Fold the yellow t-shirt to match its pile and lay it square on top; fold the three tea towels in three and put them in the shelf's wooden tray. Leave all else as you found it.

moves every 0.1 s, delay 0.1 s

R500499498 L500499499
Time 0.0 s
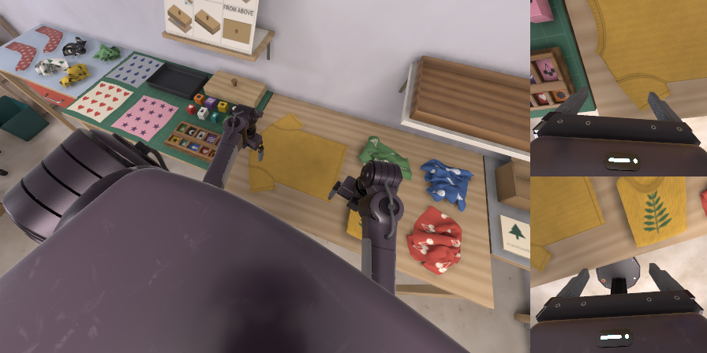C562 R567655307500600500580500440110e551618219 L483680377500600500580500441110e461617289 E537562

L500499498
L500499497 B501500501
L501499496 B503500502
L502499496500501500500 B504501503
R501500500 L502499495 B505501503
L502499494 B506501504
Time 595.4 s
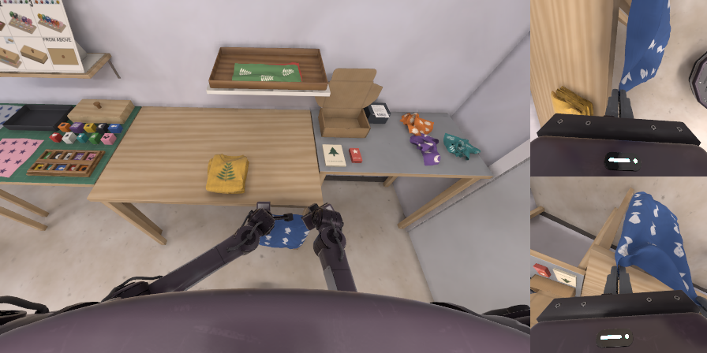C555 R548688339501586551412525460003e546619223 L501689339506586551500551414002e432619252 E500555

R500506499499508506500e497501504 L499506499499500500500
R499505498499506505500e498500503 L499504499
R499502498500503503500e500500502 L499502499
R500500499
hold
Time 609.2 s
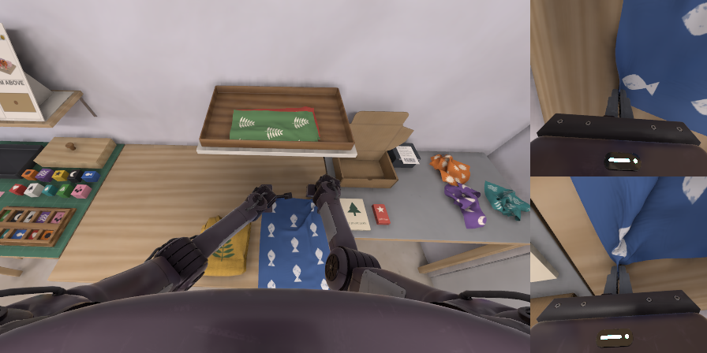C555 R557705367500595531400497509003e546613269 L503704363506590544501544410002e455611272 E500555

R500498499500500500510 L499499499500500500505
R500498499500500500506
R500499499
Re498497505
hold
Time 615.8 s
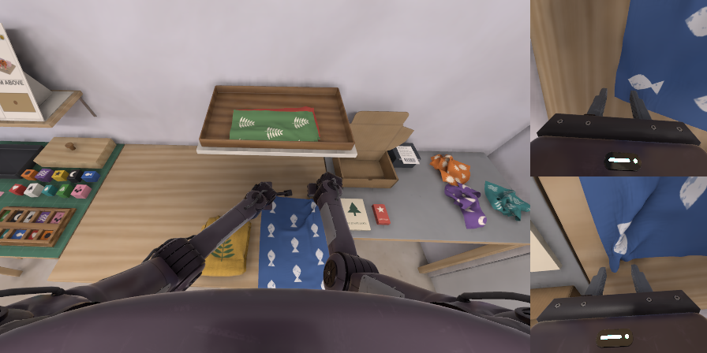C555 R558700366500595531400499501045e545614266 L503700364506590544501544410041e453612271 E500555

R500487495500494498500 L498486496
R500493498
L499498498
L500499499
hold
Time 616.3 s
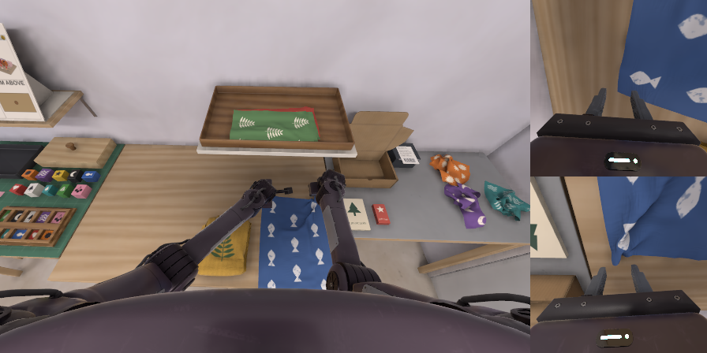C555 R558695365500595531400502492045e546616262 L503695363506590544501544410044e450613269 E500555

R500498497500499500500 L499499498
R500497494500496499500 L499498495499500499500
R500497492499493498500 L499497491497500499500
R499496490498490498500 L499496490497500499500
R500496489498489498500 L499497489497500499500
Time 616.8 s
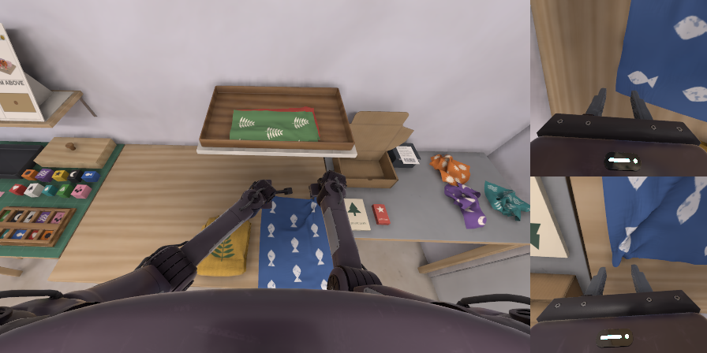C555 R558694363500595530401504487045e547617260 L503694361507591542501542409044e449614268 E500555

R501497488498488497500 L499498488496501499500
R500497488497487497500 L498497488496501499500
R500497487497487497500 L498497487496500498500
R501497487497486496500 L498498486495500498500
R501498486497485496500 L499498486495501499500
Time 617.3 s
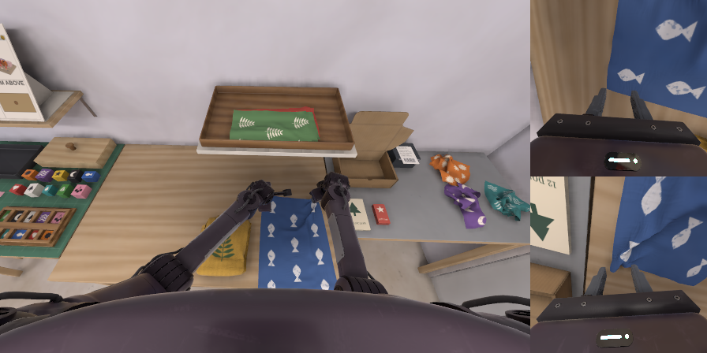C555 R558693357498597525407508464045e549618256 L502693355510593535501535406044e448616264 E500555

R500498486497484497500 L500499486495501499500
R500498485497484496500 L499499487494500498500
R500499485497484496500 L499499486494500498503
R500499485496484496500 L498499486495501499500
R501499486496484496500 L498499486495501499500
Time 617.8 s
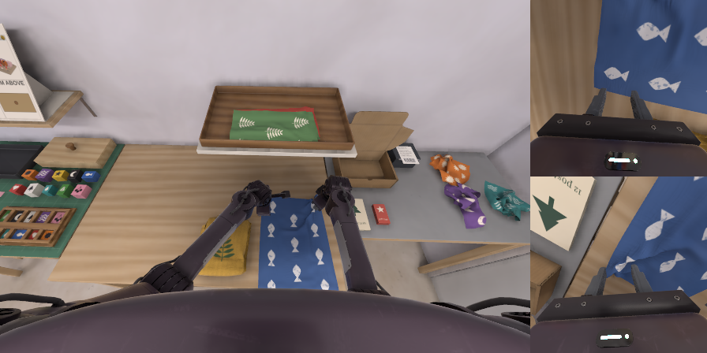C555 R559692350499598519423511437045e554620250 L502693348513596525501525403044e448617260 E500555

R500499487497483498500e509501496 L498500486495500498500
R500501486497483499500 L499500487495500498503
R501502486497483499500 L499501488495500498500
R501501487497483499500 L499502488495500499500
R500503487496484499500 L499503488495500499500
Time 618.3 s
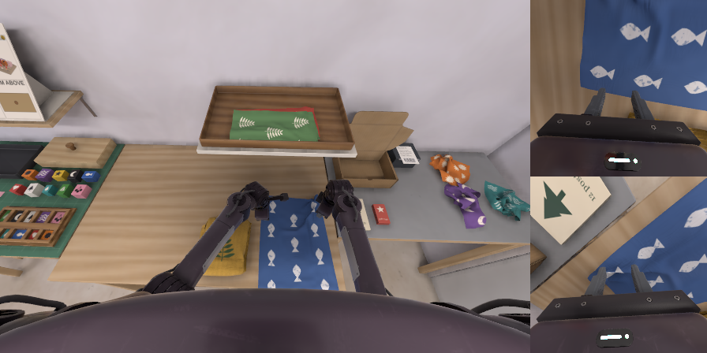C555 R559693343499599512448510415045e558621247 L501693341516597516501516401047e450618256 E500555

R499504488496485499500 L499503489496500498500
R500504489497485498500 L499504489496500498500
R500504489497485498500 L498504490496500499500
R500504489497486499500 L498504491496501499500
R500504490498487500500 L499504491496501499500
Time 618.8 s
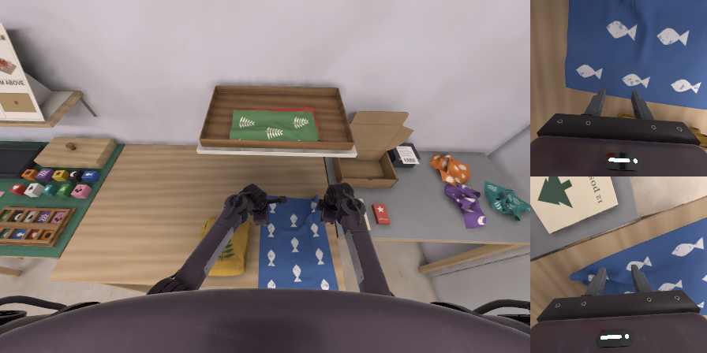C555 R560695337499600505476505403045e560621245 L501695336518598508501508400047e452619254 E500555

R500504492498488499500 L499504492497500499500
R500504492498489499500 L499503493497500499500
R500503493498491499500 L499503494497500499500
R499503494498493500500 L499502496498500499500
R499501497499496500500 L499501497
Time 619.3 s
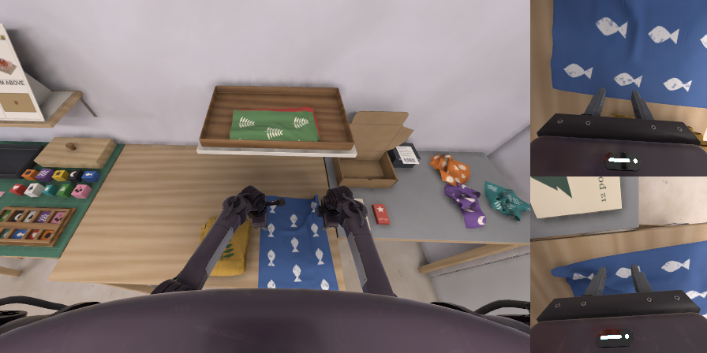C555 R560698333500600501498501400045e562621245 L501698332520598501501501400047e454619253 E500555

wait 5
R499499499
hold
hold
R499501498500500501500 L499501499
R499503499500500503500 L499504500
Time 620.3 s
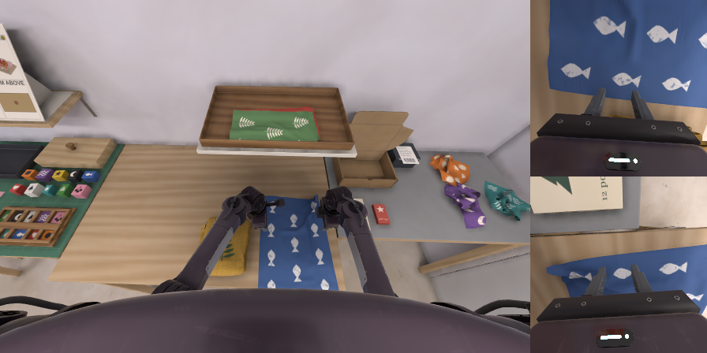C555 R560698332499600500501500400045e562621245 L501698332521598500501500400047e454619253 E500555

R499505500500500504500 L499505500
R499506501501500504500 L499506500
R499506500501500504500 L499506500
R499506500500500505500 L499506500500501500500
R499507500500500505500 L499507500
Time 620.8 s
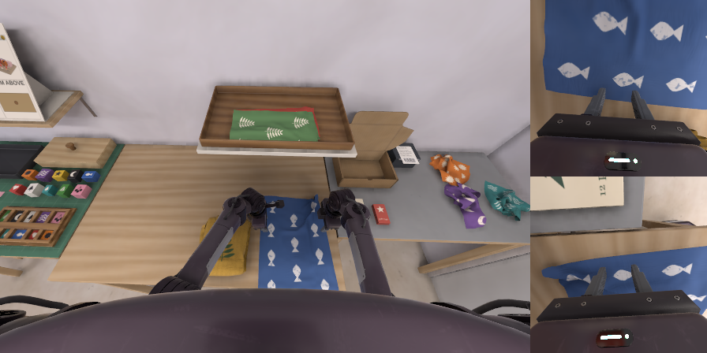C555 R560702332492600500501500400045e560621246 L501702332521598500501500400047e454618255 E500555

R499507500500500505500 L499507500
R499506499500500504500 L499507500
R499505500500500504500 L499506500
R499505499500500504500 L499505500501501500500
R498504499500500503500 L499504500
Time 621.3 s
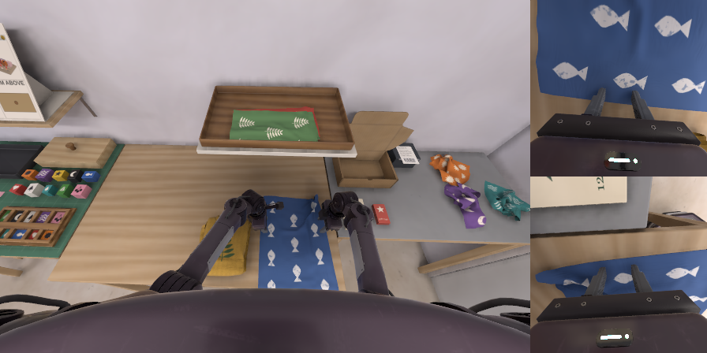C555 R560706333483599500501500400045e557620249 L500706333521598500500500400047e454618257 E500555

hold
R499500499 L499501498500500500497
L499501499500500500496
L499501499500500500509
hold
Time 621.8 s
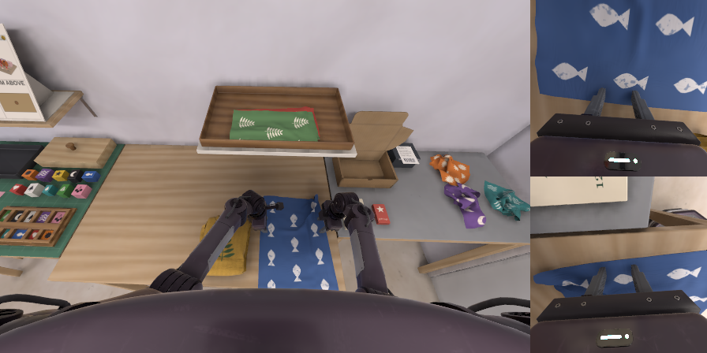C555 R559706333481598500501500400045e557620251 L501706333521598500499500400046e454617258 E500555

hold
hold
hold
hold
hold
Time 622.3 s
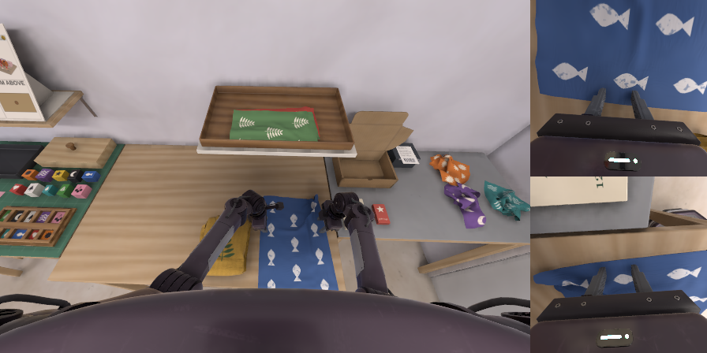C555 R559706333481598500501500400045e557620251 L501706333521598500499501400046e454617259 E500555

R499500499500500500496 L499501498500500500495
hold
hold
hold
hold
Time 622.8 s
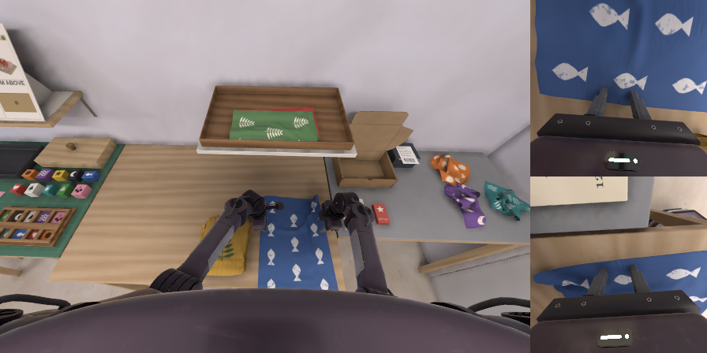C555 R559706333481598500501500400041e557620251 L501706333521598500499500400041e454617258 E500555

hold
hold
hold
hold
hold
